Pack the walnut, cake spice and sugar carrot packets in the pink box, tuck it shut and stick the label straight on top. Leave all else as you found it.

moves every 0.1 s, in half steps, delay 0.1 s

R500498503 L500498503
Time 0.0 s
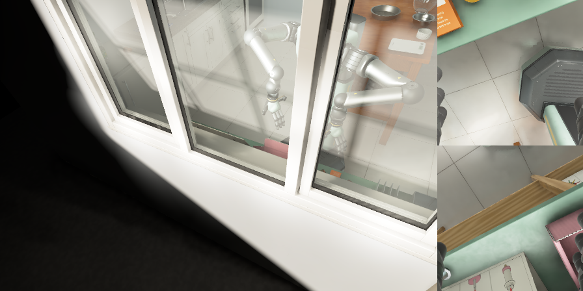C546 R551787578500600500556500417126t500425645i523574647m500574647r477574647e530688644 L629803536500600500444500583126t500576645i523426647m500426647r477426647e695708517

R491496522497508500500
R477492552494520500500
R464488578490528499500
R458486591487534499500
R456484596489536498500e453496614
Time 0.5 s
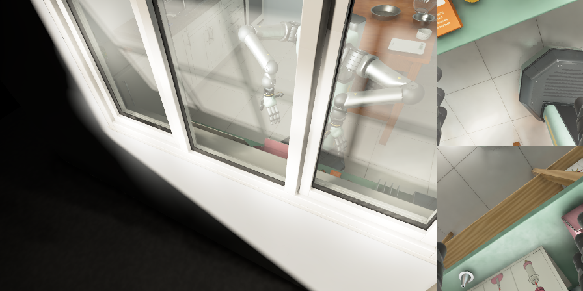C546 R545785590500600495542495409126t500425645i523574647m500574647r477574647e523688655 L629803536500600501444500583126t500576645i523426647m500426647r477426647e695708517

R459484595491536498500
R459486593490536496500
R456486593489536498500
R455486597488536495500e491510635
R455486597490536493500e501514639
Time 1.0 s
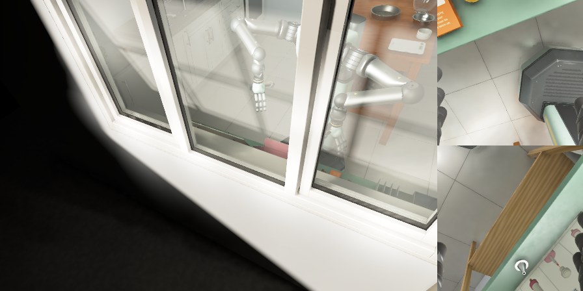C546 R533781615498599484509484402126t500425645i523574647m500574647r477574647e513689689 L629803536500600501444500583126t500576645i523426647m500426647r477426647e695708517

R456486596490536493500e512520638
R456484596490536493500e525524636
R462486584490532493500e531526617
R469490569491526495500e533522592
R481494542496514496500e521516554
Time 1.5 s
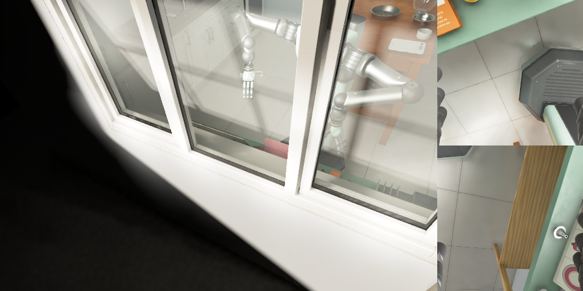C546 R522778639498597474476474406126t500425645i523574647m500574647r477574647e517694727 L629802537500600500444500583126t500576645i523426647m500426647r477426647e695708517

R492498517499506499500
hold
hold
hold
R503498503
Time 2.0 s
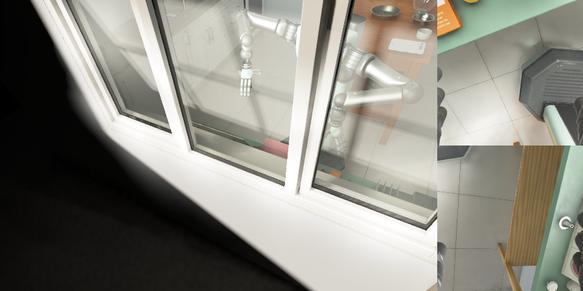C546 R520778642498596473471473408126t500425645i523574647m500574647r477574647e520697734 L629803536500600500444500583126t500576645i523426647m500426647r477426647e695708517

B500499500
B503495502
B509488505
B515479509
B520471512
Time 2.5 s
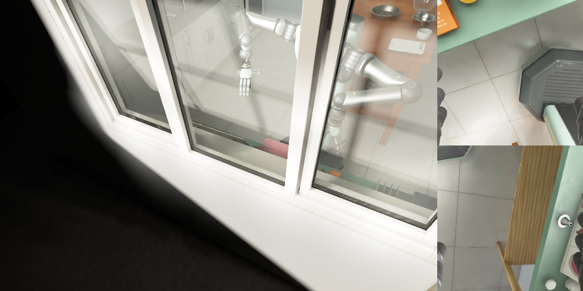C546 R517777642498596473472473408126t500425645i523574647m500574647r477574647e517697734 L627803538500600501443499582126t500576645i523426647m500426647r477426647e693708518

B525464514
B529457517
B532452520
B535449521
B538447522
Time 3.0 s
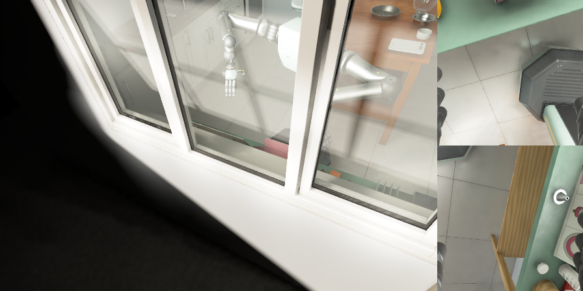C546 R492778644500596473478473406126t500425645i523574647m500574647r477574647e489697736 L609803547500600500438500579126t500576645i523426647m500426647r477426647e678708530

B539446522
B538445522
B538445522
B536447522
B533452520
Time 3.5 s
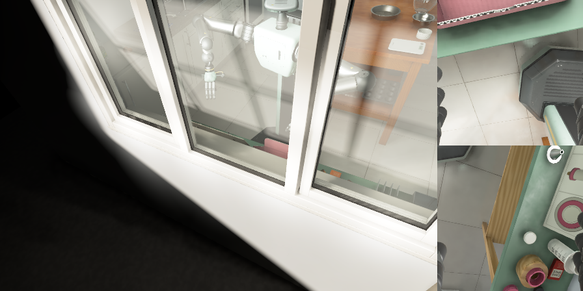C546 R459778643502596473486473405126t500425645i523574647m500574647r477574647e449697734 L584803556500600500432500573126t500576645i523426647m500426647r477426647e654708545

B530457518
B526463515
B522468513
B516476510
B510484506
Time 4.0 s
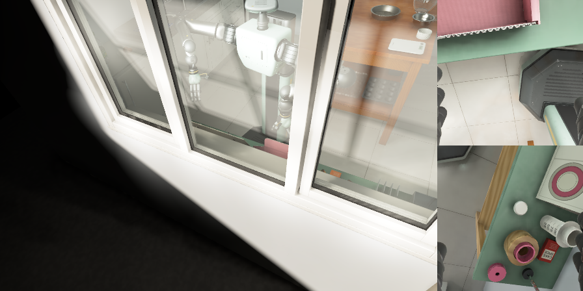C546 R436778641504596473492473404126t500425645i523574647m500574647r477574647e419697731 L566803562500600500427500569126t500576645i523426647m500426647r477426647e636708556

B505493503
hold
hold
hold
hold
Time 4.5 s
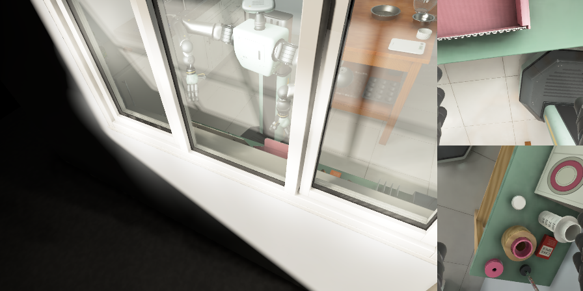C546 R434777641504596473493473404126t500425645i523574647m500574647r477574647e413697730 L564803562500600500427500568126t500576645i523426647m500426647r477426647e632708558

hold
hold
hold
hold
R476508481498492509500t500502500i500498500m500498500r500498500
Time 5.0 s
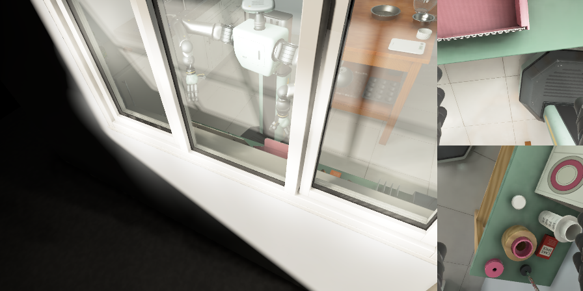C546 R433778641504596473493473404126t500425645i523574647m500574647r477574647e413697730 L564803562500600500427500568126t500576645i523426647m500426647r477426647e632708557

R447520460497486516500t500506500i500494500m500494500r500494500
R429528447495482520500t500509500i500491500m500491500r500491500
R424528441494478522500t500510500i500490500m500490500r500490500e492502455
R422528440494478524500t500510500i500490500m500490500r500490500
R422528440494478527500t500508499i500496499m500496499r500496499
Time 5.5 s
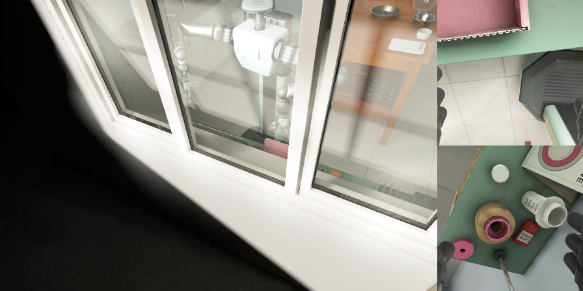C546 R417784628493595470512471405109t500435646i523562647m500562647r477562647e411697722 L564803562500600500427500568126t500576645i523426647m500426647r477426647e632708557

R424528441496478526500i500496499m500496499r500496499
R424530441497480524500t500498500i500499500m500499500r500499500e496506448
R431536445498482523500t500507502i500493501m500493501r500493501
R444542452499486518500t500499500i500499500m500499500r500499500
R463552461501490511500t500501500
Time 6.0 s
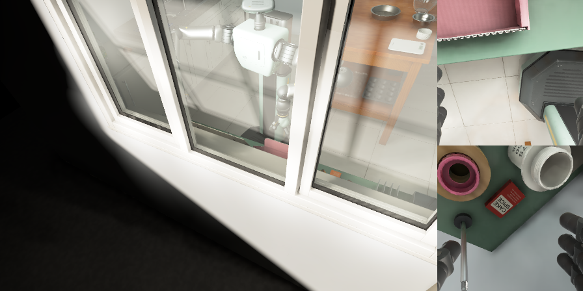C546 R397793612479592466536474410096t500441646i523555647m500555647r477555647e410700708 L564803562500600500427500568126t500576645i523426647m500426647r477426647e632708558

R479560470502494504500t500499499
R486558477503498500500
R488550481504496498500
R486546479506492500500
R485544478506490500500e509518451
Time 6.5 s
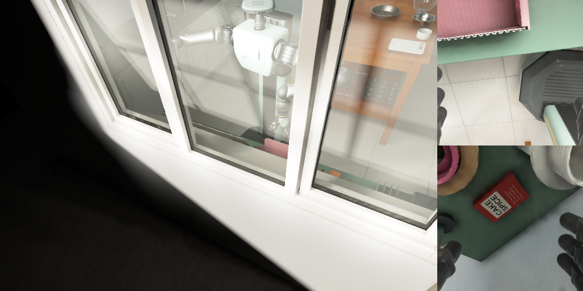C546 R391808604480593468541478411098t500441645i523557646m500557646r477557646e410707695 L564803562500600500427500568126t500576645i523426647m500426647r477426647e632708558

R486540482506488500500
R489538485507484498500
R494534492510480498500
R496530499510480498500
R499516501506488500500
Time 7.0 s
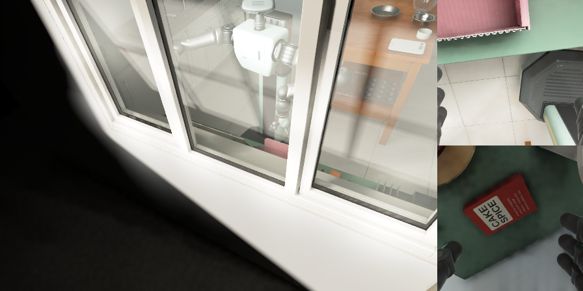C546 R388819600485595473554485417098t500441645i523557646m500557646r477557646e413712684 L564803562500600500427500568126t500576645i523426647m500426647r477426647e632708558

hold
hold
hold
hold
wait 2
R502498504
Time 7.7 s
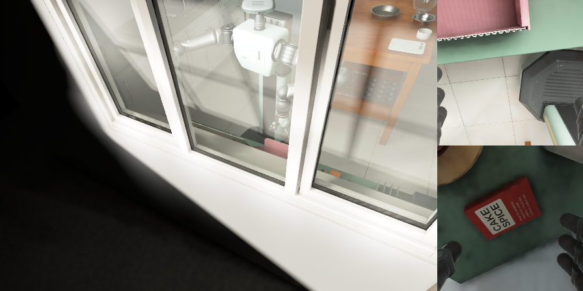C546 R388821600486596474556486419098t500441645i523557646m500557646r477557646e414713682 L564803562500600500427500568126t500576645i523426647m500426647r477426647e632708558

hold
R500498503
hold
hold
R500508503506490500500
R502516504510478501500
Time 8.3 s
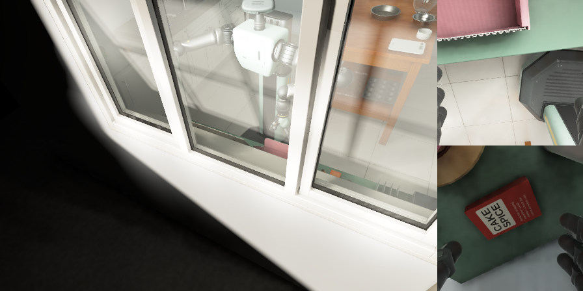C546 R388821600486596474557486419098t500441645i523557646m500557646r477557646e414713682 L564803562500600500427500568126t500576645i523426647m500426647r477426647e632708558

R502522504511476502500
R503524503510478504500
R507526501509478505500
R508522500506482505500
R508512500503490503500
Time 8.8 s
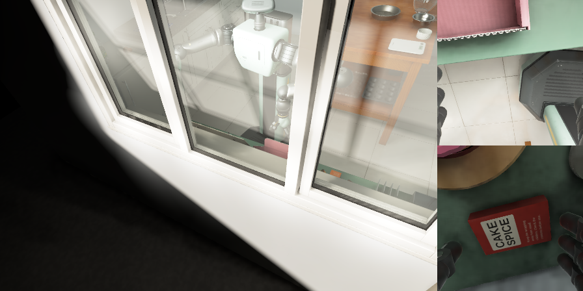C546 R389828600488597481574495432098t500441645i523557646m500557646r477557646e416716675 L564803562500600500427500568126t500576645i523426647m500426647r477426647e632708558

hold
hold
R500498503t500503500i500498500m500498500r500498500
R499496501t500506500i500494500m500494500r500494500
Rt500509500i500491500m500491500r500491500
Rt500511500i500489500m500489500r500489500
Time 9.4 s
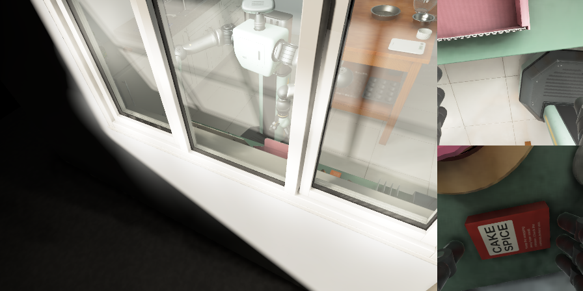C546 R389829600488598481575497434090t500445645i523553646m500553646r477553646e417716673 L564803562500600500427500568126t500576645i523426647m500426647r477426647e632708558

Ri500489500m500489500r500489500
Rt500506499i500495500m500495500r500495500
Rt500505499i500496500m500496500r500496500
Rt500498500
Rt500508500i500493500m500492500r500493500
R500496503t500518499i500488499m500487499r500489499
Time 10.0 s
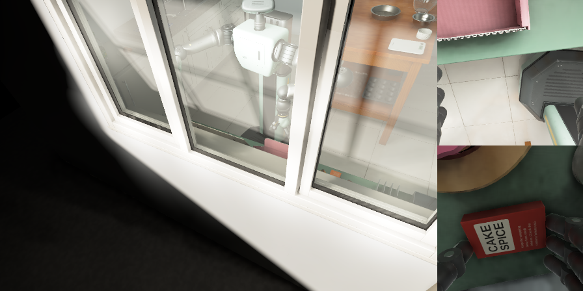C546 R389829600488598481575497434073t500453645i523542646m500544646r477542646e417716673 L564803562500600500427500568126t500576645i523426647m500426647r477426647e632708558

R496484504497510497500t500521498m500487499r500489499
R492472506491522495500t500521497i500486498m500484498r500489499
R490460505486532495500t500516498i500487499m500485499r500495500
R497454503481536497500t500511499i500489499m500488499r500500501
R502448504482534499500t500507500i500491500m500490500r500504501
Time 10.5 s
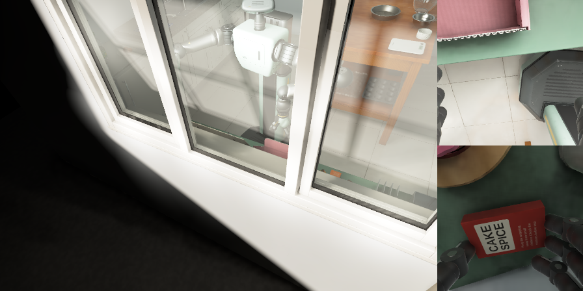C546 R388824600488597477565490424069t500456645i523540647m500542647r477528645e415714679 L564803562500600501427500568126t500576645i523426647m500426647r477426647e632708558

R506444511483532501500t500505500i500493500m500491500r500505501
R515436522485528502500t500503500i500494500m500492500r500505500
R524430533487520502500t500503500i500495499m500493499
R525426538490512502500t500504500e492466560
R523428537493506502500t500508500r500500499e496466555
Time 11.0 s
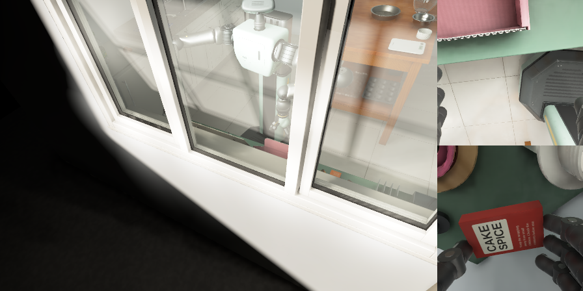C546 R391808604479592467542478412070t500453645i523539647m500541647r477533646e410709695 L564803562500600501427500568126t500576645i523426647m500426647r477426647e632708558

R536448549499500501500t500510500i500495500m500493500r500498500e498472555
R554470563503492500500t500511500
R566494568510482498500
R574510567515472498500t500509499i500494499m500492499
R578526560518464498500e501500514
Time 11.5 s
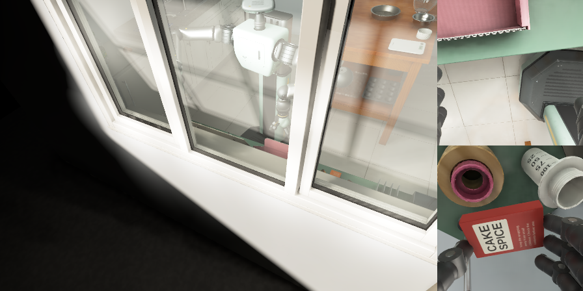C546 R403796618480592466546478414070t500453645i523539647m500541647r477532646e410703712 L564803562500600500427500568126t500576645i523426647m500426647r477426647e632708558

R578532551520460496500t500507500r500501500e500498500
R567532542517466496500m500493499e500502492
R551524530511476497500t500506500i500495500
R528514517506486497500r500501500
R509504508
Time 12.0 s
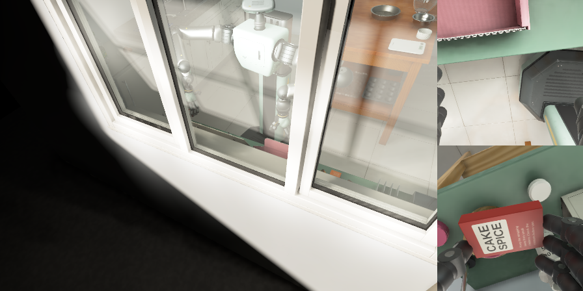C546 R421804631491597476570489429070t500453645i523539647m500541647r477533646e410703714 L564803562500600500427500568126t500576645i523426647m500426647r477426647e632708557

Rt500507500
Rt500508500
hold
B499505501
B498513502
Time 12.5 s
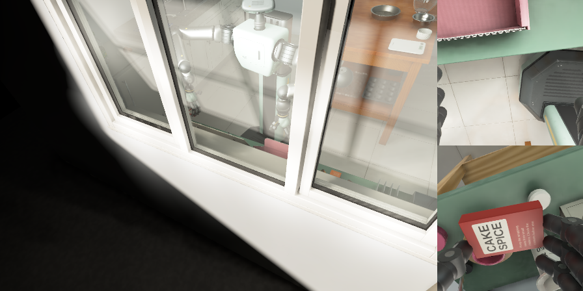C546 R422804632492597476571489431070t500453645i523539647m500541647r477533646e410703714 L564803562500600500427500568126t500576645i523426647m500426647r477426647e632708557

B496522502
B494531503
B493539505
B492546506
R504498498 B490552507
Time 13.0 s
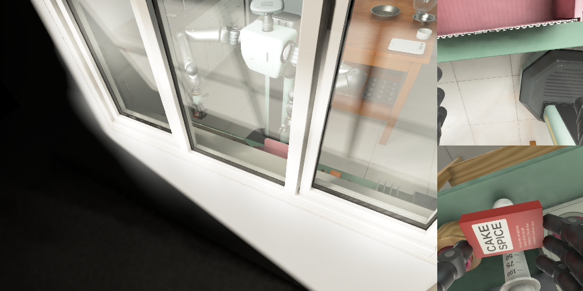C546 R437804622493597476572489432070t500453645i523539647m500541647r477533646e421703705 L579802554500600500426500567126t500576645i523426647m500426647r477426647e645708551

B489559507
B488562507
B488565508
B488567509
B488567509
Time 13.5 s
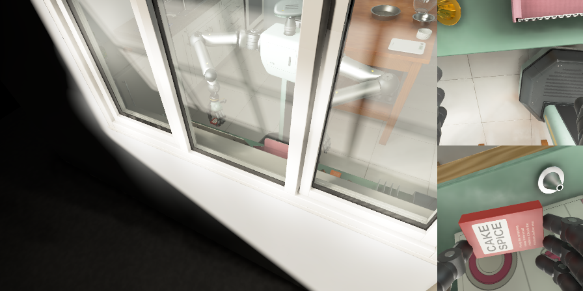C546 R467804600493597476574489434070t500453645i523539647m500541647r477533646e448704684 L611803537500600500424500565126t500576645i523426647m500426647r477426647e677708537

B487567508
B487566508
B488562508
B490557507
B491551506
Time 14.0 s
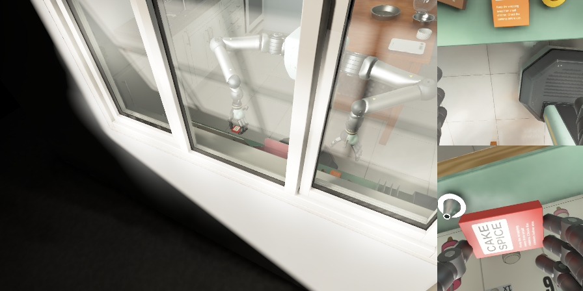C546 R501804579494597476576489436070t500453645i523539647m500541647r477533646e479704661 L647803519500600501422500563126t500576645i523426647m500426647r477426647e712708521

B491546506
B493537505
B495530504
B496521502
B497512501
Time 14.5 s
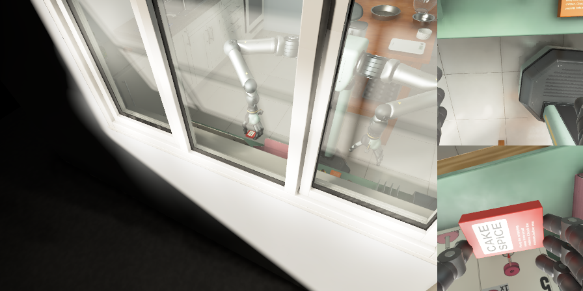C546 R521804566494597476577489437070t500453645i523539647m500541647r477533646e499704647 L668803510500600501421500561126t500576645i523426647m500426647r477426647e735708512

hold
hold
hold
hold
hold
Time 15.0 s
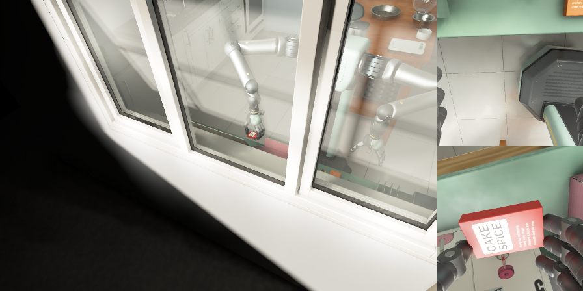C546 R522805566495597476577489437070t500453645i523539647m500541647r477533646e502704646 L669802509500600500421500561126t500576645i523426647m500426647r477426647e738708511

hold
hold
hold
hold
R501494501 L501494501
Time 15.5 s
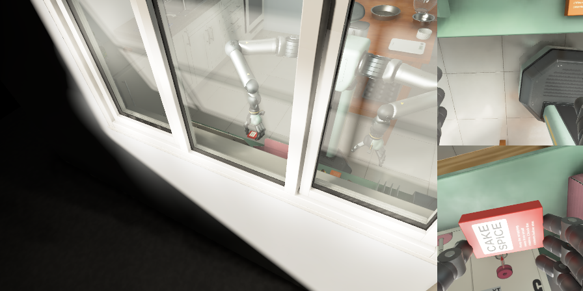C546 R522804566494597476577489437070t500453645i523539647m500541647r477533646e502704646 L670803509500600500421500561126t500576645i523426647m500426647r477426647e738708511

R501486501e500488497 L501486501e497486497
R500474503e500476497 L500476503e496472496
R500466503e500466497 L500466503e496462496
R500458503e500458497 L500456503e497456497
R500448503e501452499 L501448501e499452499
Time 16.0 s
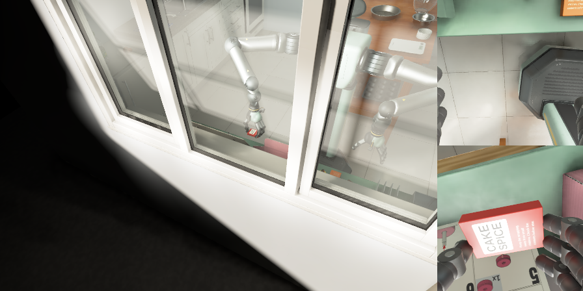C546 R522798566494597476577489437070t500453645i523539647m500541647r477533646e502699646 L670796509500600500421500561126t500576645i523426647m500426647r477426647e738703511

R501440501e500450500 L501442501e500454500
R501448501e500454500 L500448503e499456499
R500456503e500458497 L500454503e497456497
R500460503e500460497 L501458501e497454497
R499456501e500458497 L501458501e497454497
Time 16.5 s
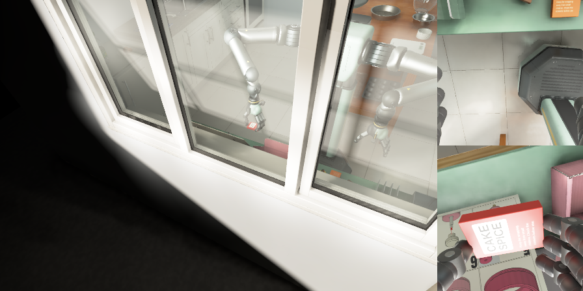C546 R523785566494597476577489437070t500453645i523539647m500541647r477533646e502686646 L670783509500600500421500561126t500576645i523426647m500426647r477426647e739691511

R500456503e500456497 L501456501e497454497
R501454501e500456497 L500454503e497454497
R501458501e500460497 L500458503e497458497
R500458503e500462497 L501458501e497460497
R500456503e500458497 L501456501e497456497
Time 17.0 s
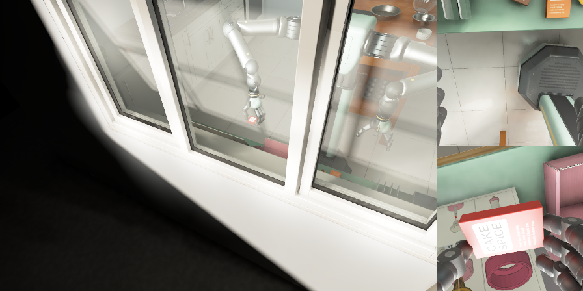C546 R523773566494597476577489437070t500453645i523539647m500541647r477533646e502674646 L670771509500600500421500561126t500576645i523426647m500426647r477426647e739679511

R501454501e500454497 L500454503e497454497
R501458501e500458497 L500456503e497456497
R500458503e500460497 L501458501e497456497
R500456503e500458497 L501458501e497454497
R500454503e500456497 L500454503e497454497
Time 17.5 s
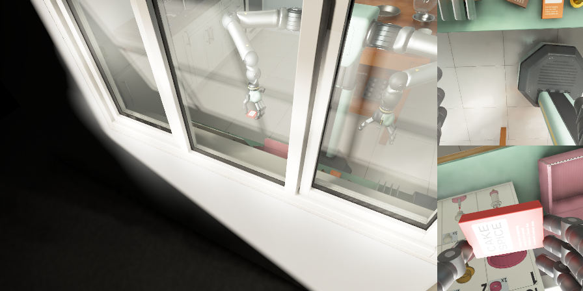C546 R522761566494597476577489437070t500453645i523539647m500541647r477533646e502663646 L670760509500600500421500561126t500576645i523426647m500426647r477426647e739668511

R500454503e500456497 L500454503e497454497
R500458503e501456496 L500458503e496452496
R501468501e500464494 L501468501e496460496
R501480501e500476494 L501478501e496472496
R501488501 Le493484496
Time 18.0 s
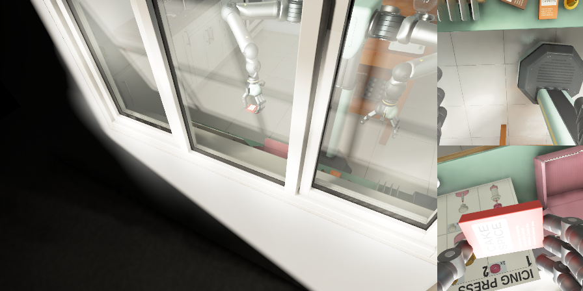C546 R522751565494597476577489437070t500453645i523539647m500541647r477533646e502651646 L670749509500600500421500561126t500576645i523426647m500426647r477426647e739656511

hold
hold
L500496503
hold
R500500503 L500498503500498500500t500499500i500501500m500501500r500501500
R503518500 L497514494499482501500t500495500i500505500m500505500r500505500
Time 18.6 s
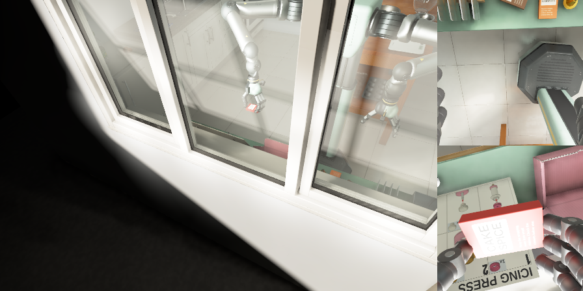C546 R523751566494597476577489437070t500453645i523539647m500541647r477533646e502650646 L670749509500600500421500561126t500576645i523426647m500426647r477426647e738654511

R506542500i500494499 L491534486499460504500t500495500i500505500m500505500r500505500e491512492
R507556498500498503500 L488550478499442504500t500495500i500505500m500505500r500505500
R508558497e499518483 L485556475499434507500t500496500i500504500m500504500r500504500e487524488
R508558497e500526470 L483560474498430509500t500499500i500501500m500501500r500501500
R508558497501500501500 L486560477500430508500t500493502i500504501m500504501r500504501
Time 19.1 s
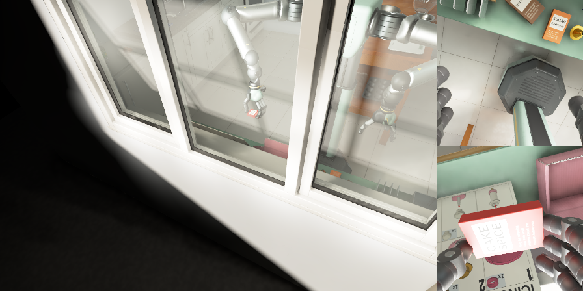C546 R524762565494597476578490438070t500453645i523539647m500541647r477533646e502655641 L666759504497600499403497526118t500569645i523433647m500433647r477433647e736657509

R508560500501498501500 L485560475500430508500t500500499i500501500m500501500r500501500
R507558498500498503500 L485560475500430508500t500498500i500501500m500501500r500501500e483528490
R507556498 L485558475502430510500t500493502i500504501m500504501r500504501e483526490
R508558500499498501500 L485560475503430511500t500501499i500499499m500499499r500499499
R508558500499498501500 L483558474503432511500t500502499
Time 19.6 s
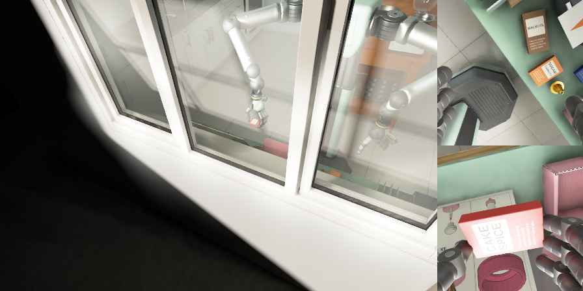C546 R526779563492597477578492439070t500453645i523539647m500541647r477533646e503664634 L662776497491600497409490460112t500565646i523436647m500436647r477436647e731663505

R507558498500498503500 L483558477503432511500
R508558497 L483558477503430511500
R508556497e512546484 L485558475506430511500
R508554500e514550488 L485560475508430512500
R506550500500498503500 L482558475508432512500
